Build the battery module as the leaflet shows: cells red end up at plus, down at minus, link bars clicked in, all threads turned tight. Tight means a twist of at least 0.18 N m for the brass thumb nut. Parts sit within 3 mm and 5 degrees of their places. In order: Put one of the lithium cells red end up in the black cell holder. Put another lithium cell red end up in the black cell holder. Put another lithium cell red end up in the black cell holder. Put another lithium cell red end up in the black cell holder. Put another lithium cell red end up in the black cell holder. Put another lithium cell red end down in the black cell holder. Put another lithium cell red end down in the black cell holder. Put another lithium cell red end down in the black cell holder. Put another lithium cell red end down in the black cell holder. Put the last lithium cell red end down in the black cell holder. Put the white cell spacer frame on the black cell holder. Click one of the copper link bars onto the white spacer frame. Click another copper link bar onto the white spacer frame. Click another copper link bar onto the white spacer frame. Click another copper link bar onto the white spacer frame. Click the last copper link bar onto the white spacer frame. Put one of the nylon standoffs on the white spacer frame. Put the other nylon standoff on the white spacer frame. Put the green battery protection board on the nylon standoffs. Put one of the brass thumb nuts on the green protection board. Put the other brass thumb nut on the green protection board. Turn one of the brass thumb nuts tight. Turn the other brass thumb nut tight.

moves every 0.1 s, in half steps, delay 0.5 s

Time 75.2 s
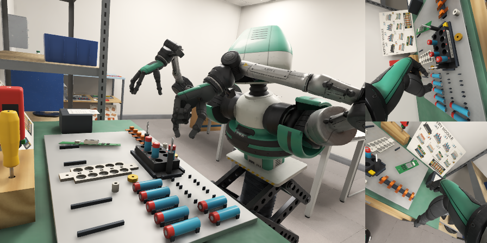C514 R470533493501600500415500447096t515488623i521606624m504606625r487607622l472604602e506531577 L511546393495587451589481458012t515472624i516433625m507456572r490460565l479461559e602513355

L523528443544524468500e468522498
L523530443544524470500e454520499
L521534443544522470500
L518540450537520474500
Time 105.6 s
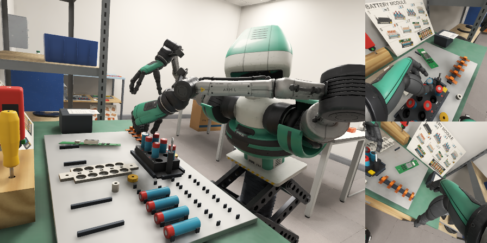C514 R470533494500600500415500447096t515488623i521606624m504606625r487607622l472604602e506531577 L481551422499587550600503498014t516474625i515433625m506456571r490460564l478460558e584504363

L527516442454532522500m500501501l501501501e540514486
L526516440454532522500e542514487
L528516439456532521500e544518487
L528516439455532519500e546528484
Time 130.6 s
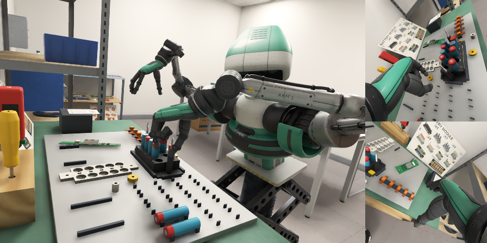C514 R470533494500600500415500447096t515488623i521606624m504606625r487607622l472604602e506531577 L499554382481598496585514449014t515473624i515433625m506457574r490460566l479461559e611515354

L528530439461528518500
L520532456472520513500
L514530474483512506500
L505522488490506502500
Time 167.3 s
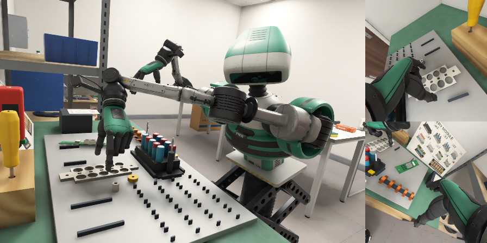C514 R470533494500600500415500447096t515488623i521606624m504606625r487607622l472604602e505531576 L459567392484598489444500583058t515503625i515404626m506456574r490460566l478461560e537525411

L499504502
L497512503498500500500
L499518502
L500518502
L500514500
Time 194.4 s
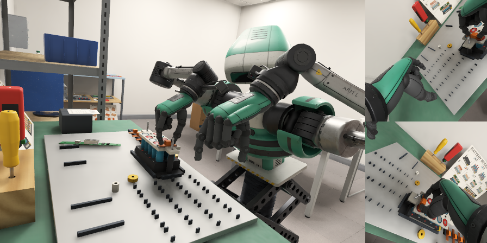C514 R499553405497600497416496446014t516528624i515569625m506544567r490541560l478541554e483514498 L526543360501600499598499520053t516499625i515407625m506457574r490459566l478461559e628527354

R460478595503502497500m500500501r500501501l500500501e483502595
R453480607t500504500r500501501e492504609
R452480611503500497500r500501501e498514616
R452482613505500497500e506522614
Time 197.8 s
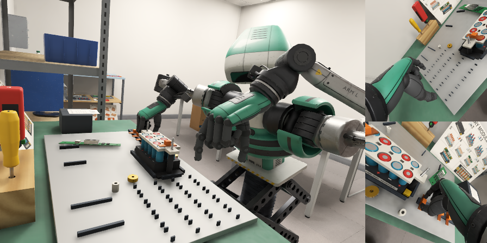C514 R480569450500600500415500447004t515533625i515562626m507543574r490540566l478540559e483528547 L526543360501600499598499520053t516499625i515407625m506457574r490459566l478461559e628527354

Rt501512496i502489496m500500497r500500497
R502494500m500500497r500500497l500500498
R502488500498500500500m500500497l500500498
R500484500m500500497r500500497l500500498
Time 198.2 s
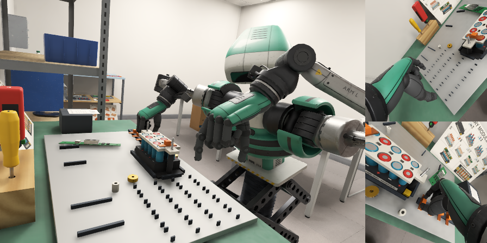C514 R480569450500600500415500447003t515534624i516561625m507544573r490540565l479540558e483528547 L526543360501600499598499520053t516499625i515407625m506457574r490459566l478461559e628527354

R500472500m500500497r500500497l500501498
R500456500
R500436500i501489497m500500497r500501498l500501498
R500418500
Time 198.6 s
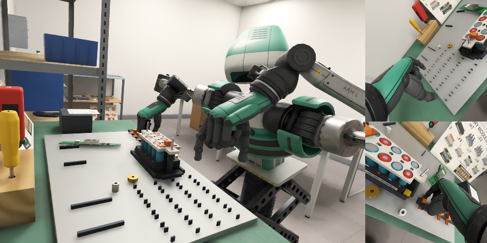C514 R480568450500600500415500447002t515535624i516561625m507544569r491540561l479540555e483528547 L526543360501600499598499520053t516499625i515407625m506457574r490459566l478461559e628527354

R506412484e497458470
R520418456m500501498r499501499l500501498
R533442426502498500500
R541478401
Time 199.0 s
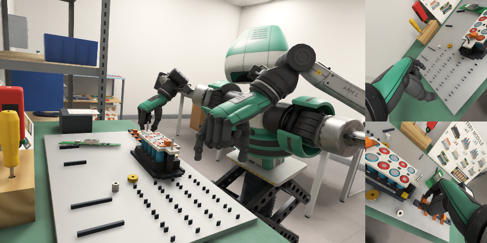C514 R480558450500600500415499447002t515535624i516561625m507544566r491540558l479541553e483525546 L526543360501600499598499520053t516499625i515407625m506457574r490459566l478461559e628527354

R543498392500498500500t502511497r500501499e496472386
R542504397e505476396
R539506408e510482409
R534512421498498500500e514488422
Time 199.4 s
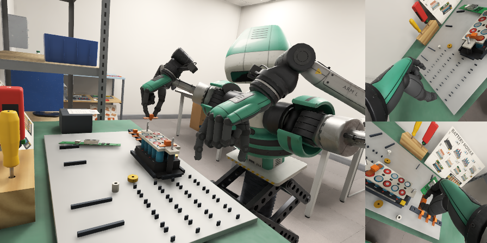C514 R483542441500600500416500446003t515535624i515561625m507545563r490541557l478542551e481516534 L527543360501600499598499520053t516499625i515407625m506457574r490459566l478461559e628527354

R523520443e509500446
R512536472
R502534491
R500520500
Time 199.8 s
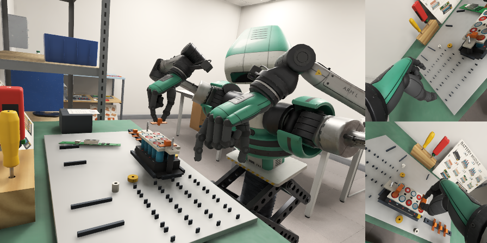C514 R492542419500600501416501446003t515535624i515561625m507545563r490542556l478542551e482511510 L526543360501600499598499520053t516499624i515407625m506457574r490459566l478461559e628527354

R500508502
R502504501
R500502500
hold
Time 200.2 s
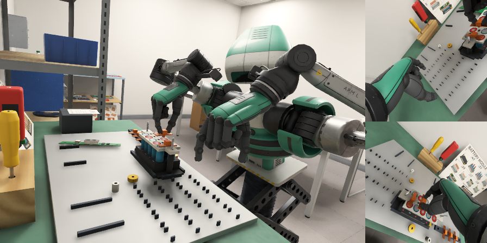C514 R496548411500600501417501445003t515535624i515561625m507545563r490542556l478542551e483512503 L526543360501600499598499520053t516499625i515407625m506457574r490459566l478461559e628527354

hold
hold
hold
R500502502498498499500
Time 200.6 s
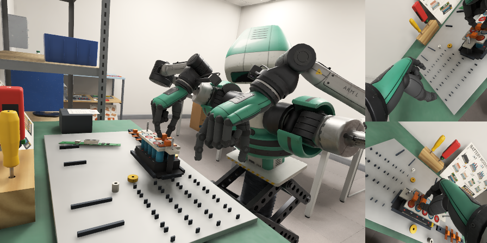C514 R496550411500600500417500445003t515535624i515561625m507545563r490542556l478542551e482513503 L527543360501600499598499520053t516499624i515407625m506457574r490459566l478461559e628527354

R499504502495498497500
R499504502495498497500
R499502502
R500504500
R502506500
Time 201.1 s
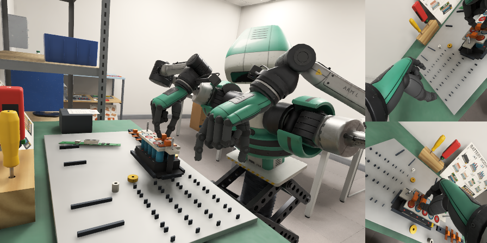C514 R496550411501600500417500444003t515535624i515561625m507545563r490542556l478542551e482513503 L527543360501600499598499520053t516499625i515407625m506457574r490459566l478461559e628527354

R500508500
R500510500
R500510502
R500512502
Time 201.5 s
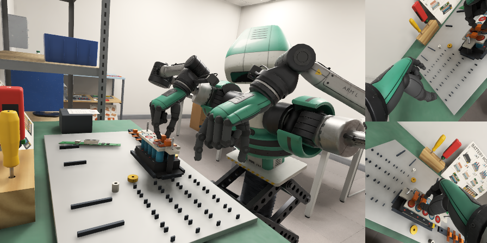C514 R495551411502600497417500444003t515535624i515561625m507545563r490542556l478542551e481515505 L526543360501600499598499520053t516499625i515407625m506457574r490459566l478461559e628527354

R500516500
R500518500
R500522502
R500526502
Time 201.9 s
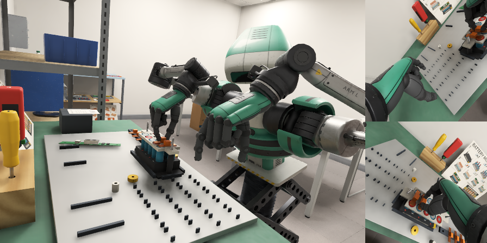C514 R495552411502600497417500444003t516535624i515561625m507545563r490542556l478542551e481515505 L527543360501600499598499520053t516499625i515407625m506457574r490459566l478461559e628527354

R500530500
R498534500
R498502499502500500500
hold
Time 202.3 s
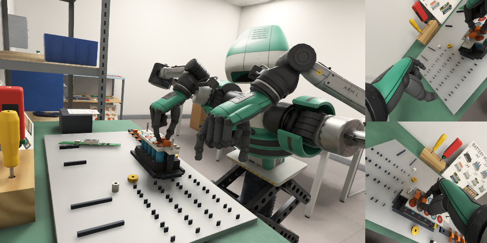C514 R495553411501600496417499444003t516535624i515561625m507545563r490542556l478542551e481516505 L527543360501600499598499520053t516499625i515407625m506457574r490459566l478461559e628527354

hold
hold
hold
hold
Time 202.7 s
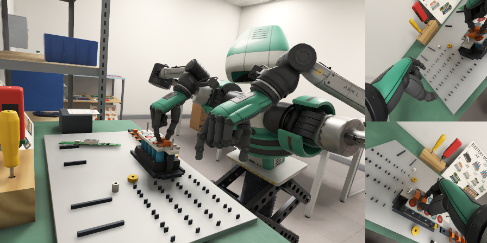C514 R496553411501600496417499444003t516535624i515561625m507545563r490542556l478542551e481516505 L527543360501600499598499520053t516499625i515407625m506457574r490459566l478461559e628527354

R500500500
hold
hold
L500500500
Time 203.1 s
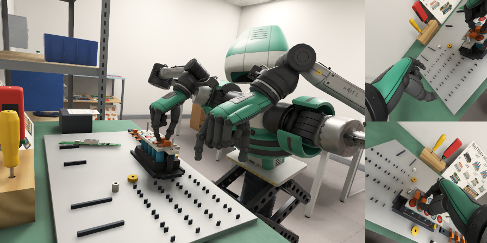C514 R495553411501600496417499444003t516535624i515561625m507545563r490542556l478542551e481516505 L527543360501600499598499520053t516499625i515407625m506457574r490459566l478461559e628527354

R500500500
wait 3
Ri502490497r500501500
Rt501506499i501495499
Rt500499500i500501500r500499500
Rr500499500
R500500500t500498500i500501500
Rt500498500i500502500
Rt500497500i499503500
Rt500495500i499505500m500500502r500499502l500499501
Ri500503500m500499507r500499506l501498505
Rm500499505r500499505l500498504
Rm500497505l501499506
R500488502m499498504r500500502l500499504
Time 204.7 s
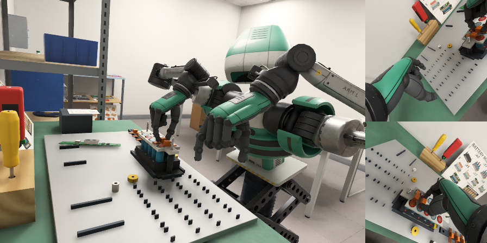C514 R495553411501600497417499444007t515532625i516563626m507545563r490542556l478542551e481516505 L526543360501600499598499520053t516499625i515407625m506457574r490459566l478461559e628527354

R499470504502500500500r500500502l501499504
R491462523r500500502l500500502
R480466550502502500500m500501502r500500502
R466476577502502500500r500500502l500500501
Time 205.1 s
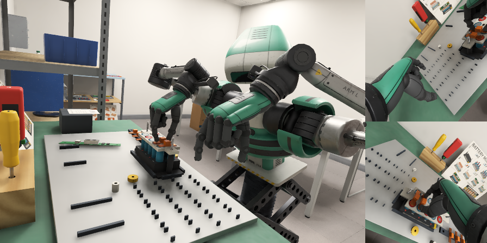C514 R495553411501600497417499444013t515527625i515567626m507544568r490540561l478540555e481516505 L526543360501600499598499520053t516499625i515407625m506457574r490459566l478461559e628527354

R458484595502502501500r500500502e494504592
R454490602504502501500m500501501e499510603
R454490604m500501501e506516606
R454492604504502499500m500501501e514522606
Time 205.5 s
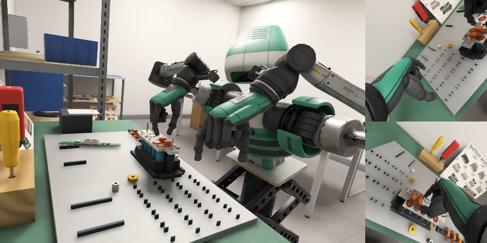C514 R494547414501600498417500444012t515527625i516567626m506542572r490540564l479539559e481514510 L527543360501600499598499520053t516499625i515407625m506457574r490459566l478461559e628527354

R454494604504504501500e521524602
R461516590e525528591
R471548567502502500500
R483568537 L500500500
